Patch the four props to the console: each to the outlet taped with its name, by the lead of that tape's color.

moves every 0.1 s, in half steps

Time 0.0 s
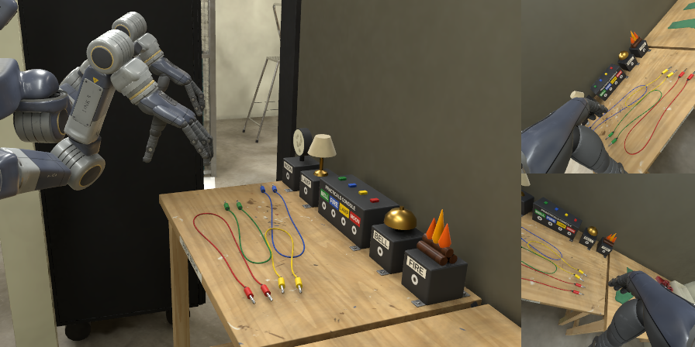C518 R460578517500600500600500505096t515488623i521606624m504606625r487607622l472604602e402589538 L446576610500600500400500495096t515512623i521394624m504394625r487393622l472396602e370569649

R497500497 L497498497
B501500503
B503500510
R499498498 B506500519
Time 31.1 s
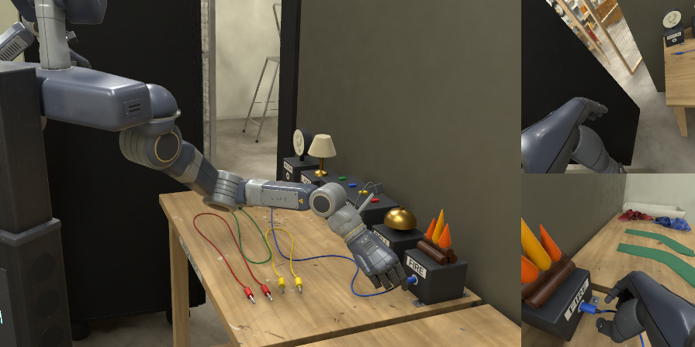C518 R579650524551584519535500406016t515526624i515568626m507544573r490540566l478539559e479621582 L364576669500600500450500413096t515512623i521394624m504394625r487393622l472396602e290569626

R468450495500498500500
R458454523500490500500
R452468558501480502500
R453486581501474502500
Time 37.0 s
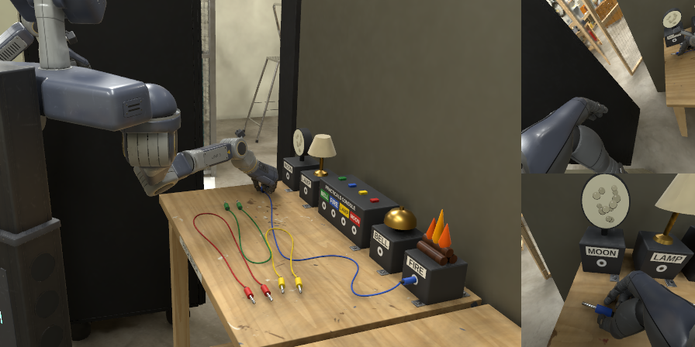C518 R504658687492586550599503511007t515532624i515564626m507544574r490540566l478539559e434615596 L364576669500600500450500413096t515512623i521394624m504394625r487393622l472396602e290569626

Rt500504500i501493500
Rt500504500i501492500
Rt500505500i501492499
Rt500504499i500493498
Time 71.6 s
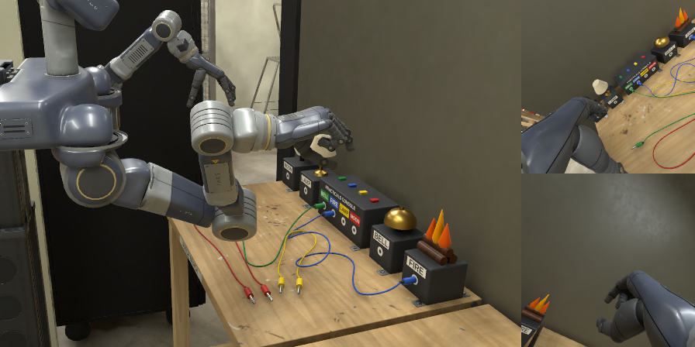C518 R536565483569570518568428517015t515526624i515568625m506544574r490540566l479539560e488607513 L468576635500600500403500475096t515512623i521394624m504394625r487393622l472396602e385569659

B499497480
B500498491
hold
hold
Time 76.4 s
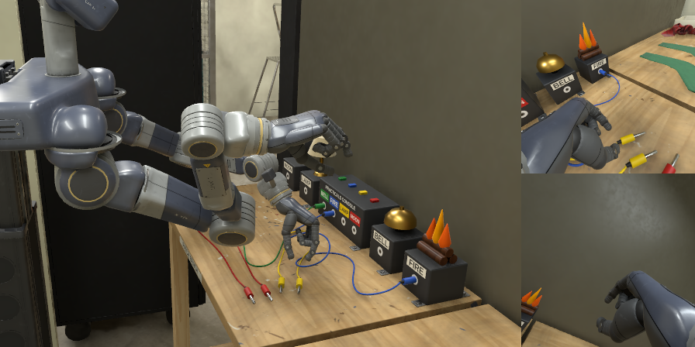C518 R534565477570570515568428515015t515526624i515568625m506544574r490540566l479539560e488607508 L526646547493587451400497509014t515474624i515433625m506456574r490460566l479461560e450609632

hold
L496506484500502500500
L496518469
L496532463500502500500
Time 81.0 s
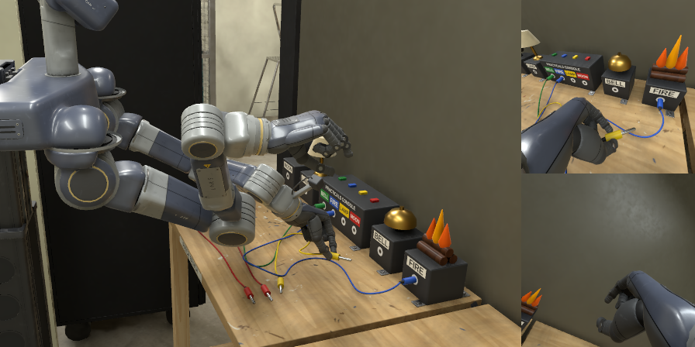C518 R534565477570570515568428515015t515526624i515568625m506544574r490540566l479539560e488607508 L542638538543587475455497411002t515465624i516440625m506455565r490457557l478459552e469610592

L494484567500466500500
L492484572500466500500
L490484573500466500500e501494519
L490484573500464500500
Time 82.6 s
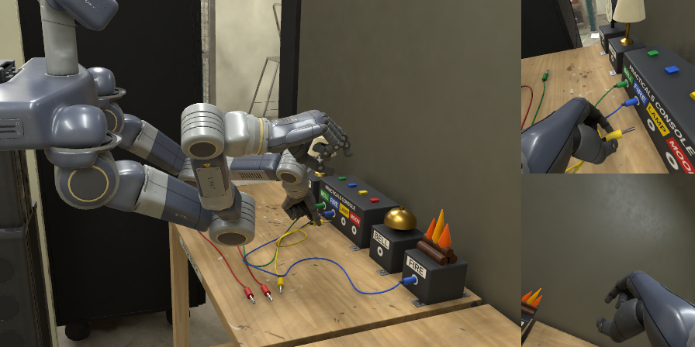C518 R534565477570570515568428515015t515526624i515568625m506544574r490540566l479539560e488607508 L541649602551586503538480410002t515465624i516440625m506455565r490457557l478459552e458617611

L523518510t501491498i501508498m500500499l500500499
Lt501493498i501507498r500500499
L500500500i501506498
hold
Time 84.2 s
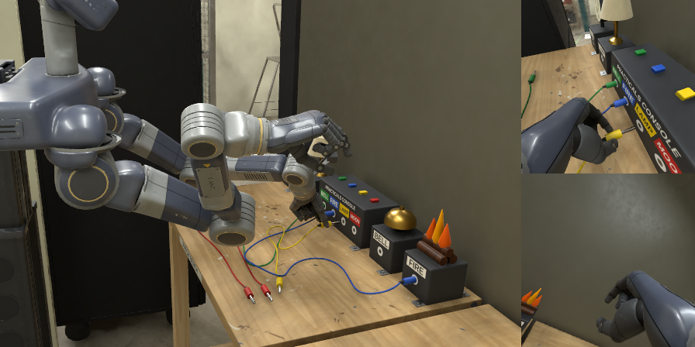C518 R534565477570570515568428515015t515526624i515568625m506544574r490540566l479539560e488607508 L546650603552585500533480408002t516465624i516440625m507455564r490457557l478459551e459616611

L515498505
L511496506500500500500
L510498504
L510498504
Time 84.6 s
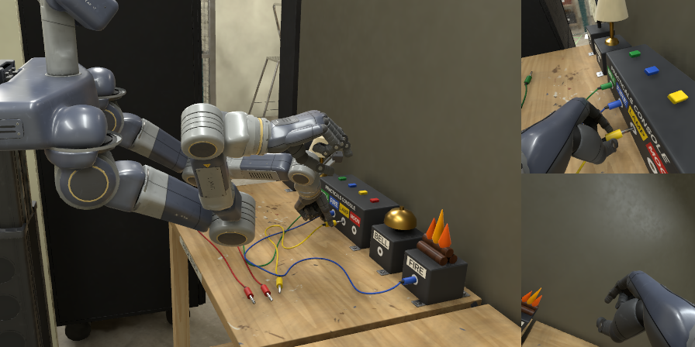C518 R534565477570570515568428515015t515526624i515568625m506544574r490540566l479539560e488607508 L549650604552585500533480408002t516465624i516440625m507455564r490457557l478459551e461614610

L510498504
hold
hold
hold
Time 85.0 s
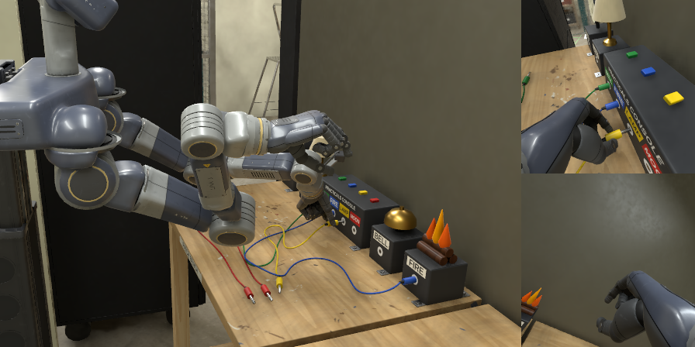C518 R534565477570570515568428515015t515526624i515568625m506544574r490540566l479539560e488607508 L550650605552585500533480408002t515465624i516440625m507455564r490457557l478459551e462613609

hold
hold
L500498500t501492498i501507498m500500501l501500501
L501498502t501489497i501510497m500499500r500500499l501500500
L503498501i502511497m500500499
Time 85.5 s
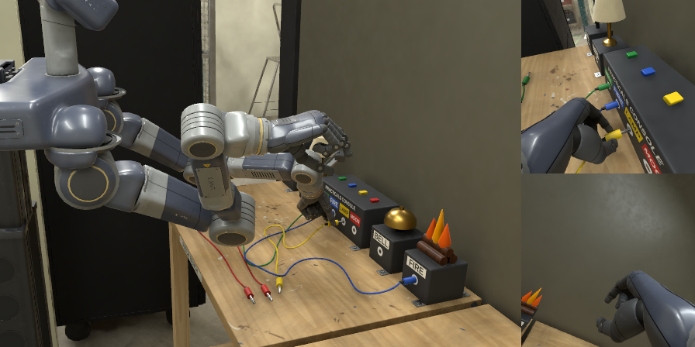C518 R534565477570570515568428515015t515526624i515568625m506544574r490540566l479539560e488607508 L550650605552585501533480408002t515465624i516440625m507455564r490457557l478459552e462613609

L503498503t502487496i502512496
L506498504t503485495i503515495m500500499
L508498503t503482493i503518493l500499500
L508498503t503480492i503520492
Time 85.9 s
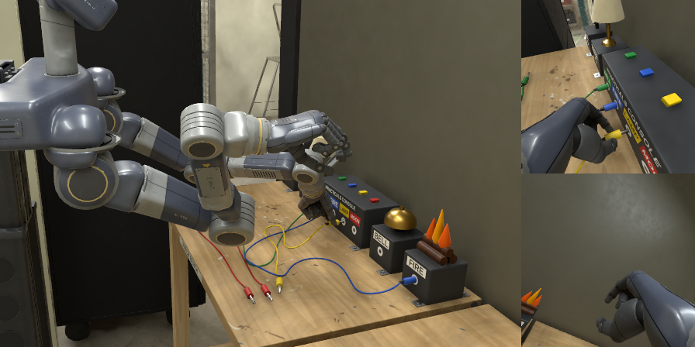C518 R534565477570570515568428515015t515526624i515568625m506544574r490540566l479539560e488607508 L551650605552585501533480408001t515464624i516441625m507455563r490457557l479459551e463612609

L505498502t503477491i503522491
L503496503t504475489i505524489
hold
hold
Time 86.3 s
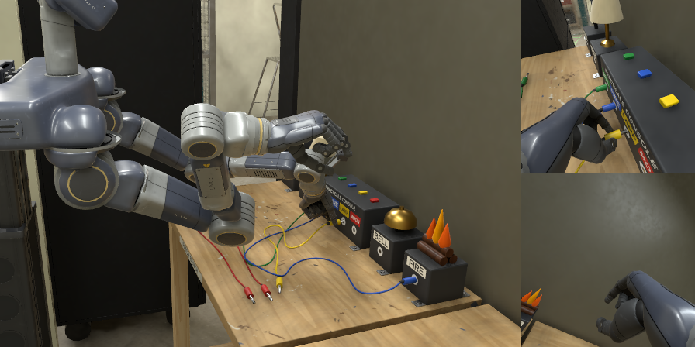C518 R534565477570570515568428515015t515526624i515568625m506544574r490540566l479539560e488607508 L552650606552585500533480408000t515463624i516441625m507455563r490457557l478458551e463612608

hold
L500498500t502487496i502513496
L500500500t500501500i500501500
Lt500502500i500499500
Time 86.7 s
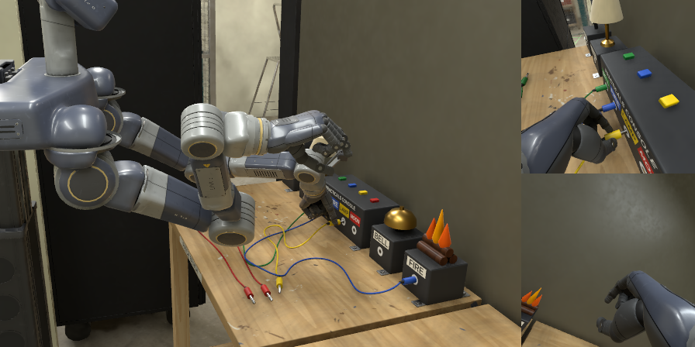C518 R534565477570570515568428515015t515526624i515568625m506544574r490540566l479539560e488607508 L552649606552585500533480408001t514464624i516440625m507455563r490457557l478458551e463612608

L497502499t500503500i500498500
L487502494i500497500
L479504491t500502500
L476504493
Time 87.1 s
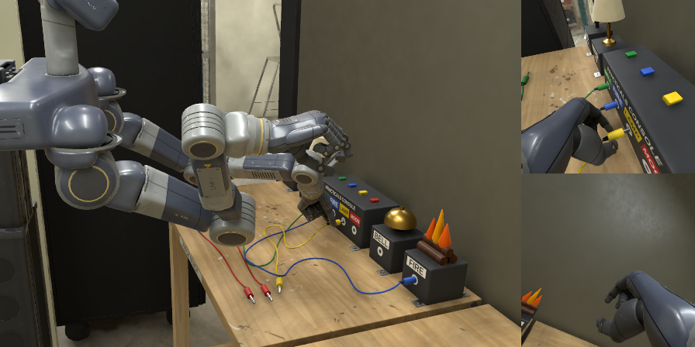C518 R534565477570570515568428515015t515526624i515568625m506544574r490540566l479539560e488607508 L550650605552585500533480408006t514467624i516437625m507455563r490457557l478458551e462614609

L478502494t500502500m500500502r500501501l500501501e493506509
L487500494t501502500r500502504l500500503
L495500498m500501507r500501504l500501504
Lt501502500i500499500m500503506r500501503l501503504
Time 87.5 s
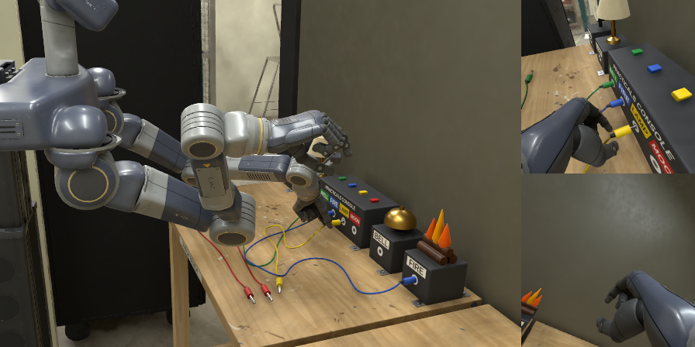C518 R534565477570570515568428515015t515526624i515568625m506544574r490540566l479539560e488607508 L548651604552585501533480408008t515469624i516437625m507455565r490459560l478459554e461615610

Lm500501507r500501505l501502504
Lt500497500i500504500m499500506r500501506l501501505
Li500505500
Lt500496500i500505500l500500502
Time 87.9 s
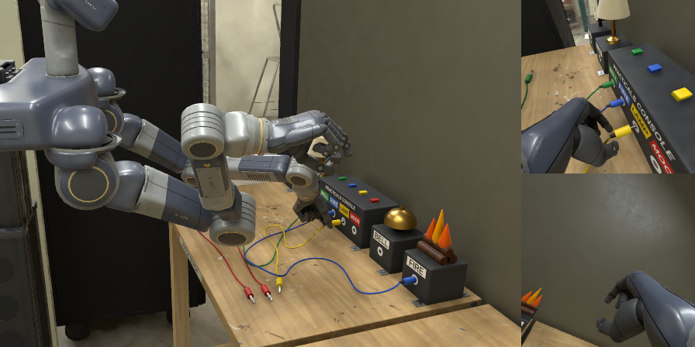C518 R534565477570570515568428515015t515526624i515568625m506544574r490540566l479539560e488607508 L548651604552585500533480408005t515468624i516439626m506457574r490460566l479461559e461615610

Lt500497500i501506500
Lt500497500i501505500
Lt500497500i501506500
Lt499497501i500506500
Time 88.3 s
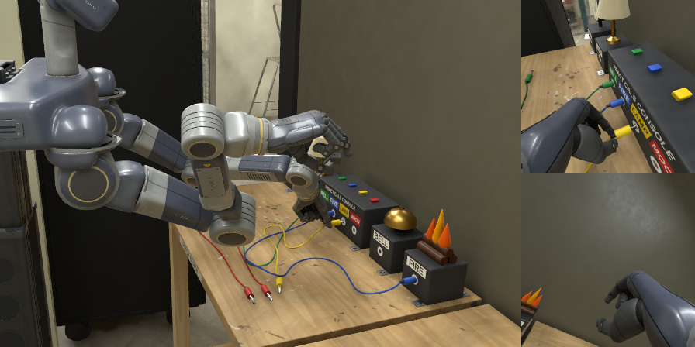C518 R534565477570570515568428515015t515526624i515568625m506544574r490540566l479539560e488607508 L548651604552585501533480408000t515465624i517444626m506457574r490460566l479461560e461615610

Lt500497500i500501499
Lt500499500i500503499
Lt501493497i502510497m500500499r500500499l500500499
Lt501488496i502515495m501500497r500500497l500500497
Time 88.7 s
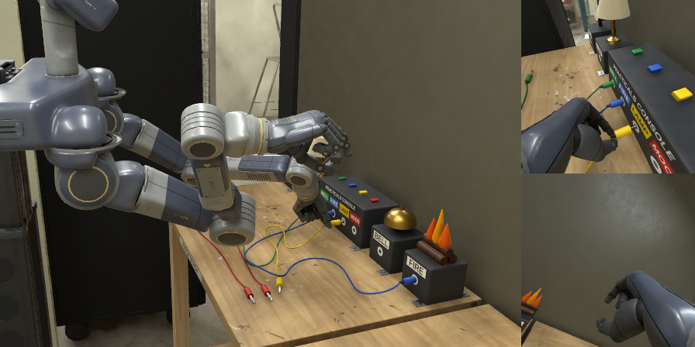C518 R534565477570570515568428515015t515526624i515568625m506544574r490540566l479539560e488607508 L548651604552585500533480408000t515464624i516445626m506456574r490460566l479461560e461615610

Lt501485495i503518494l501500497
Lm500500497r500500497
L503498501m500500497r500500497l501499497
L510498503t501485495i503517493m500500497
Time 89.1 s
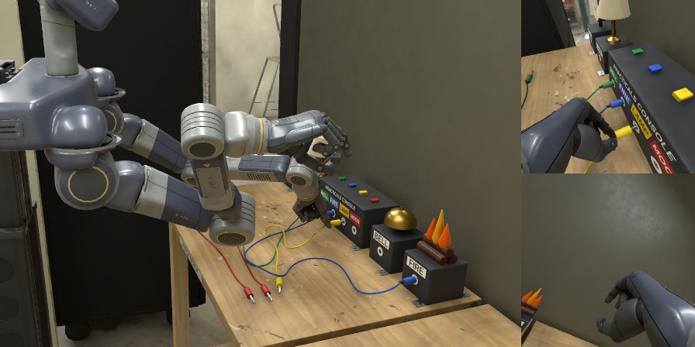C518 R534565477570570515568428515015t515526624i515568625m506544574r490540566l479539560e488607508 L548651604552585501533480408000t515463624i516447626m506456570r490460563l479461556e461615610

L514496503m500500497r500500497
L517496506m500500497r500500497l500500498
L520496507
L520496507m500500497r500499497l500500498
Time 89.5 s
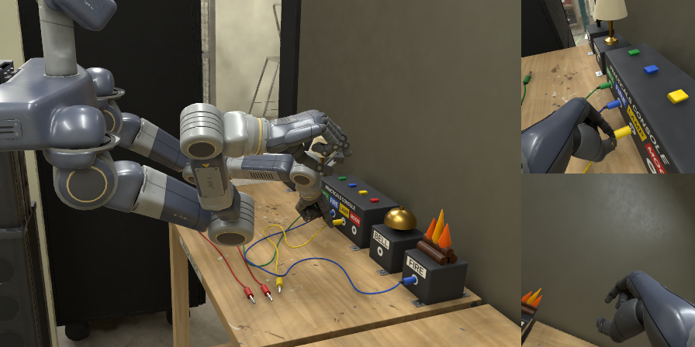C518 R534565477570570515568428515015t515526624i515568625m506544574r490540566l479539560e488607508 L550651605552586501533480408000t514463624i516447626m506456567r491460559l479460553e462613609

L519496505
L517496506m500500497l500499498
Lm500499498r499499499
L515496505
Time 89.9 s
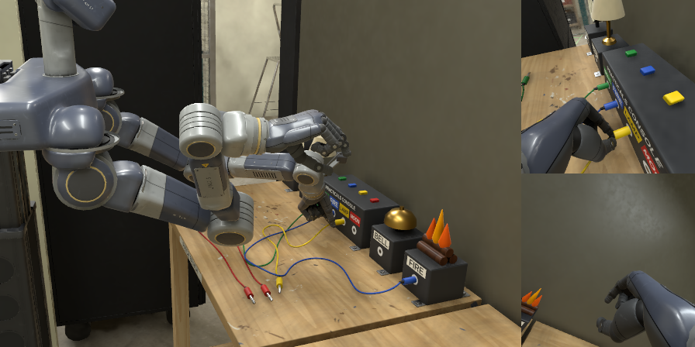C518 R533565477570570515568428515015t515526624i515568625m506544574r490540566l479539560e488607508 L551651605551586501534480408000t513462624i516446626m506456564r490459557l479459551e463612608

hold
Lm500499499r500499499l500499500
hold
L510496503
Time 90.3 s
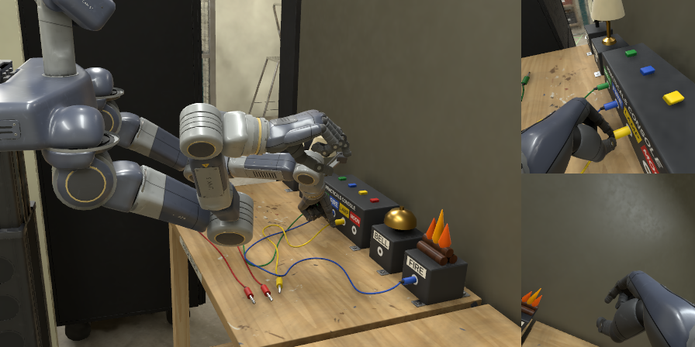C518 R534565477570570515568428515015t515526624i515568625m506544574r490540566l479539560e488607508 L551651605551586500534480408000t513462624i516446626m506455563r490458556l478458551e463612608

L503496501
L499498498
L495498498
hold
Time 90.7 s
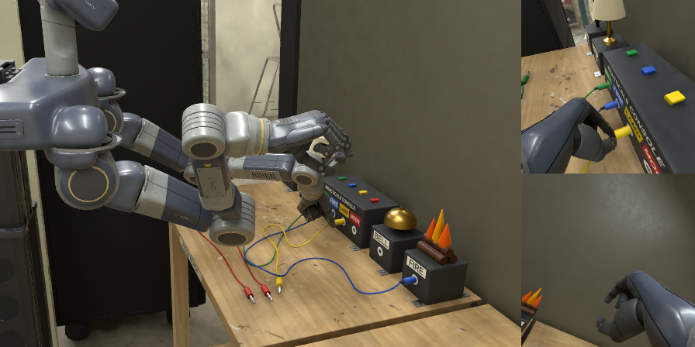C518 R535565477570570515568428515015t515526624i515568625m506544574r490540566l479539560e488607508 L551651605552585500533480408000t515462624i516447626m506455562r490458556l478458551e462613609

hold
L497496499r500499500
L497496497t502492497i502510496m500501503r500500501l500501501
L495496498t501503499i500497499m500501506r500502506l501501503
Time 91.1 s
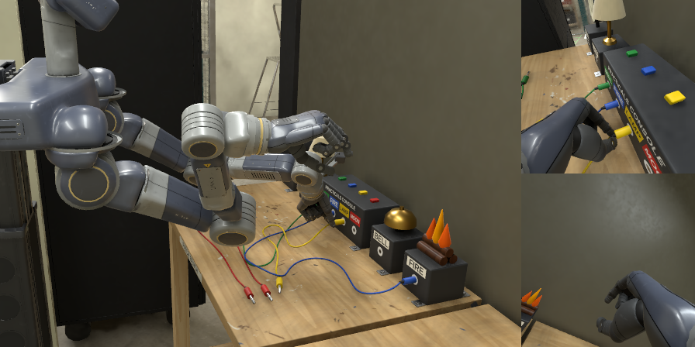C518 R534565477570570515568428515015t515526624i515568625m506544574r490540566l479539560e488607508 L550651605552585501533480408000t515463624i516446626m506455564r490458557l478459552e462613609

L495494498t500510500i499487500m500502509r500502505l501502507
Lt499512500i498486499m500501506r500501508l501502506
L494494500t499510501i498487500m500500503
L492494501t500504501i499495500m500500502r500500504l500501502
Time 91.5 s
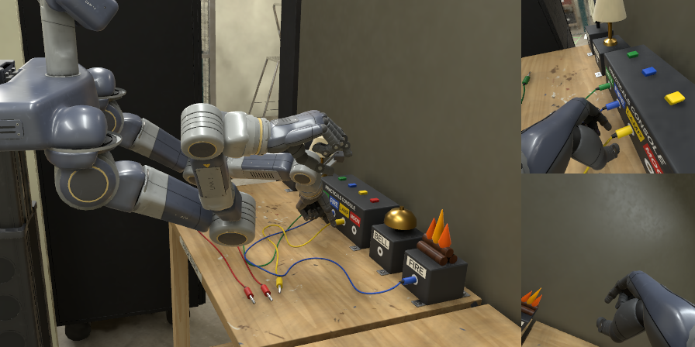C518 R534565477570570515568428515015t515526624i515568625m506544574r490540566l479539560e488607508 L550650605552585501533480408015t515474624i515432625m506456571r490459565l479461558e462614610

L490490497i500499500m500500502l500500502
L482472492m500500502
L471454486500502500500i500501500m500500502
L463452478502512499500e491498521
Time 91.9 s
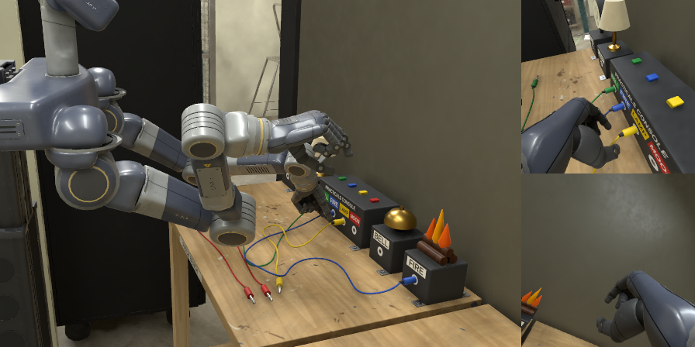C518 R534565477570570515568428515015t515526624i515568625m506544574r490540566l479539560e488607508 L545643602552585500531480407015t515474625i515432625m507457574r490460566l479461560e461614611

L463464472502524499500
L470482469502532499500
L476494467503536501500
L480500465504536500500
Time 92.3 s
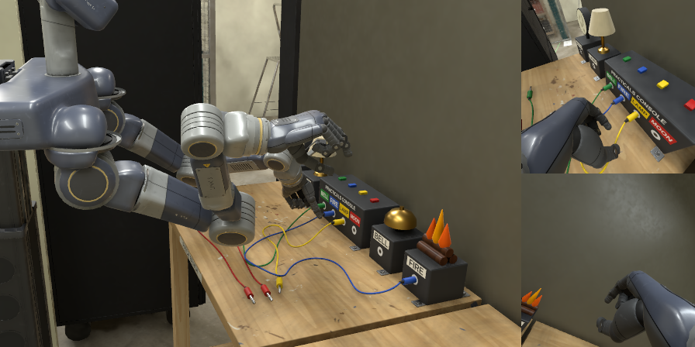C518 R534565477570570515568428515015t515526624i515568625m506544574r490540566l479539560e488607508 L539639595551585489508483402014t515474625i515432626m507457574r490460566l479461560e456616616

L480500467504536499500
L480500467504538499500e477512522
L478500466504538499500e477508522
L478500466502536499500e477510518
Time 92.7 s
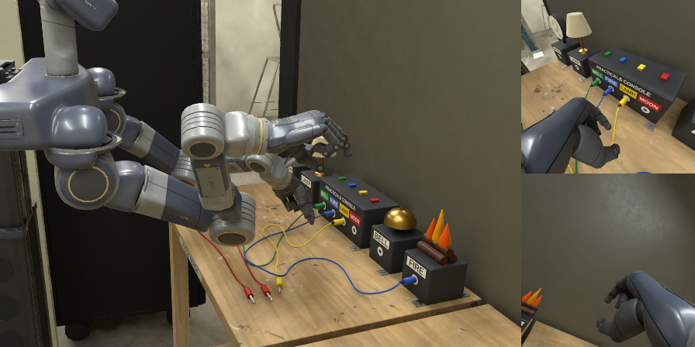C518 R534565477570570515568428515015t515526624i515568625m506544574r490540566l479539560e488607508 L535640587547585477480485403014t515474625i515432626m507457574r490460566l479461560e451619620

L480500467502536499500e479510517
L480500467504538499500e479508517
L480500465504538499500e479506517
L480500465502536499500
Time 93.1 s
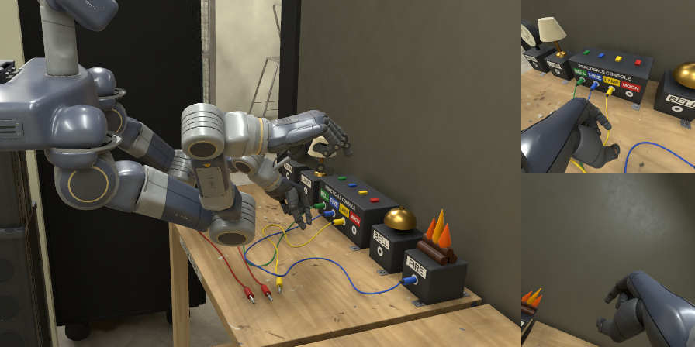C518 R534565477570570515568428515015t515526624i515568625m506544574r490540566l479539560e488607508 L531640580540586467454488412014t515474625i515432626m507457574r490460566l479461560e446621624

L480500467502536499500
L480500467504538499500
L481500464504538499500
L481500464501536497500e486498514
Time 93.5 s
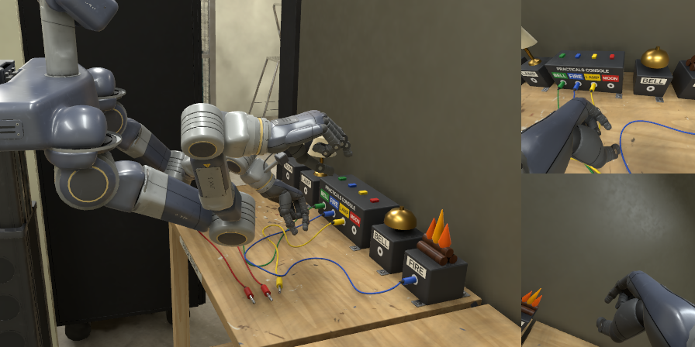C518 R534565477570570515568428515015t515526624i515568625m506544574r490540566l479539560e488607508 L526640572530586459431490428014t515474625i515432626m507457574r490460566l479461560e443622627

L479502463501536497500
L479504463504538499500
L478506461502538499500
L477506459501536497500
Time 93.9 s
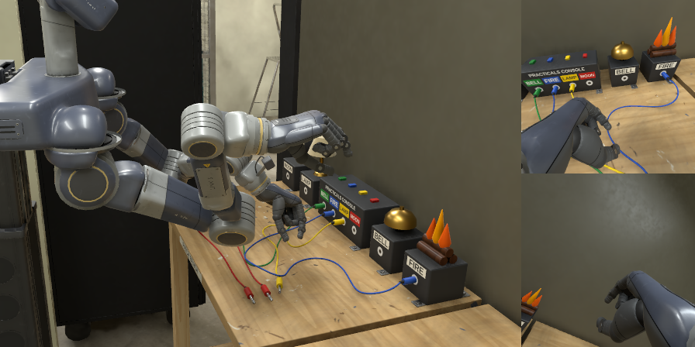C518 R534565477570570515568428515015t515526624i515568625m506544574r490540566l479539560e488607508 L522642563519587454414492450014t515474625i515432626m507457574r490460566l479461560e440622629

L477508458500536496500e491496510
L476510456500538496500
L477510458501538497500
L477510458501534497500
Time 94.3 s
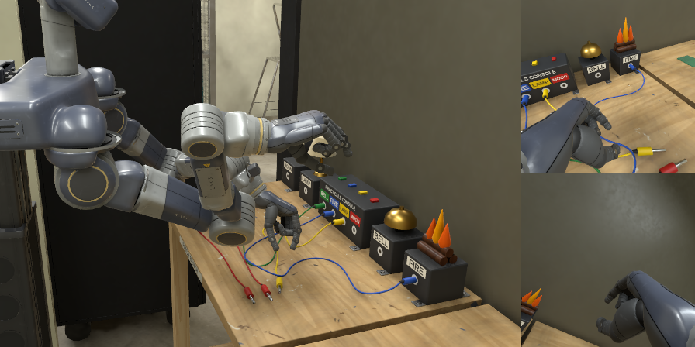C518 R534565477570570515568428515015t515526624i515568625m506544574r490540566l479539560e488607508 L516644554508587451403495476014t515474625i515432626m507457574r490460566l479461560e438622631

L478508461501532497500
L483506468499526498500
L487504479499518498500
hold
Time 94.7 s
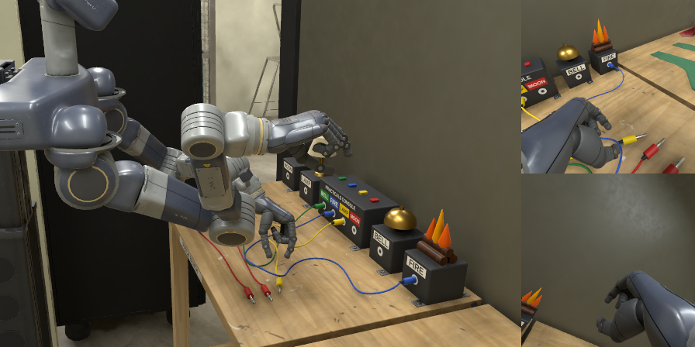C518 R534565477570570515568428515015t515526624i515568625m506544574r490540566l479539560e488607508 L513646548501587450400496493014t515474625i515432626m507457574r490460566l479461560e438621631

L497500497
hold
hold
L500500478500506500500e519490494
L503504458500512500500
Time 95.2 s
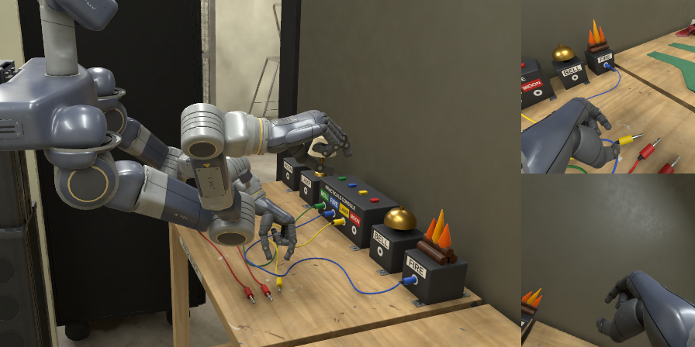C518 R534565477570570515568428515015t515526624i515568625m506544574r490540566l479539560e488607508 L513646544499587450400496496014t515474625i515432626m507457574r490460566l479461560e440621631

L503522458500512500500
L503538469500508500500
L500548483
L498546494
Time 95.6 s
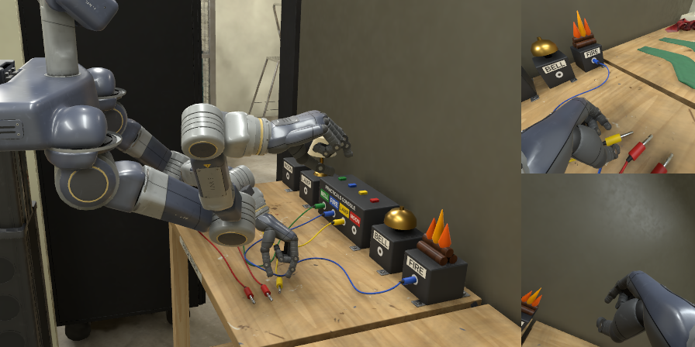C518 R534565477570570515568428515015t515526624i515568625m506544574r490540566l479539560e488607508 L514654539496587450400496501014t515474625i515432626m507457574r490460566l479461560e442623627

L497534499e490510497
L498522501
L498510501
hold
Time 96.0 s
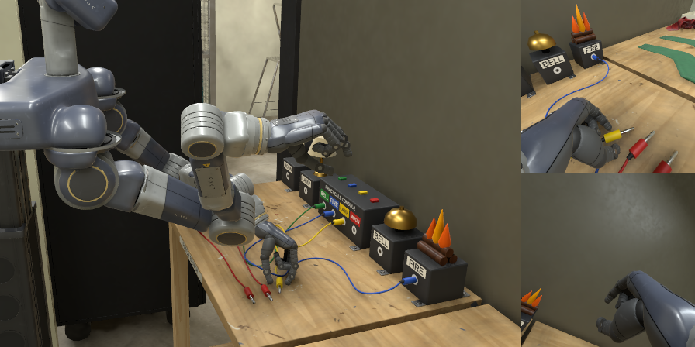C518 R534565477570570515568428515015t515526624i515568625m506544574r490540566l479539560e488607508 L514658539497587450400497501014t515474625i515433625m507457574r490460566l479461560e440624626

hold
Lt500494499i500504500
Lt500493499
Li500505500
Lt500496500i500506500
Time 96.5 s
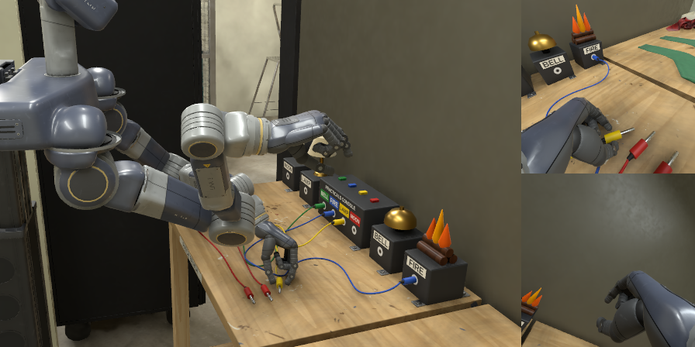C518 R534565477570570515568428515015t515526624i515568625m506544574r490540566l479539560e488607508 L514658539497587450400497501007t515468624i516435626m507457574r490460566l479461560e440625626

Li500506500
Lt500497500i500507499
Lt500496500i501508499
Li500506499
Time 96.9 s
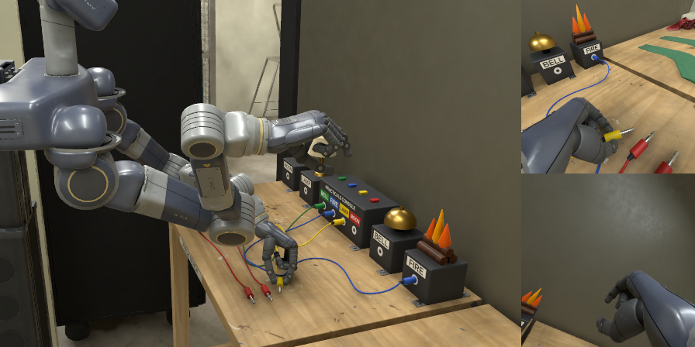C518 R534565477570570515568428515015t515526624i515568625m506544574r490540566l479539560e488607508 L514658539497587450400497501003t515466624i516439626m507457574r490460566l479461560e440625626

Lt501496499i501507498r500500499l500500499
Lt501490496i502512495m500500497r500500497l500500497
L495504498t502485494i503517493l501500497
L496494495i502516494m500500497r500500497
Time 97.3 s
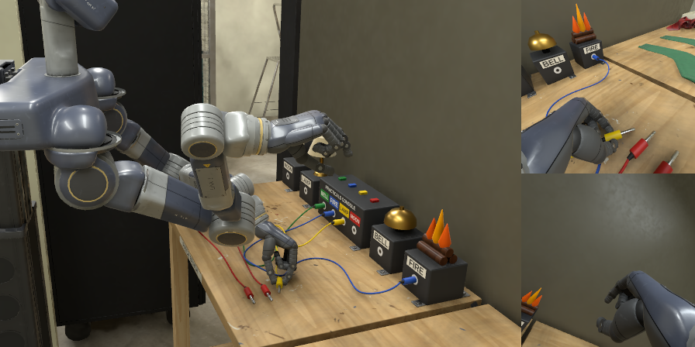C518 R534565477570570515568428515015t515526624i515568625m506544574r490540566l479539560e488607508 L514658539497587450400497501001t515465624i516441625m507456572r490460564l479461558e440625626

L496484489t501485495m500500497r500500497l501499498
L496480469t501487496i502513496m500500497l500500498
L493482451500502500500t500492498i501508498m500500497r500500497l500500498
L474480452500512500500t501493498i501506498m500500497r500500497l500500498
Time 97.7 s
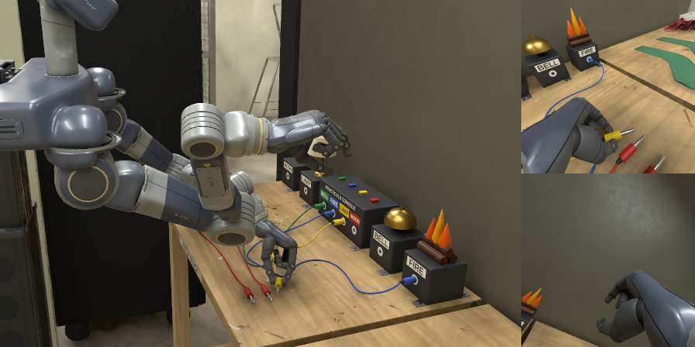C518 R534565477570570515568428515015t515526624i515568625m506544574r490540566l479539560e488607508 L513655533496587450400496501002t515466624i516441626m507456569r490460561l479460555e444624623

L451476464500520500500m500500497l500499498e510488504
L433476484499528498500m500500497r500499498l500499498e494486524
L422480503500532500500t501492498i501508498e478488537
L419488528500534500500t501490497i501509497m500499498r499499498l500499498e460486550
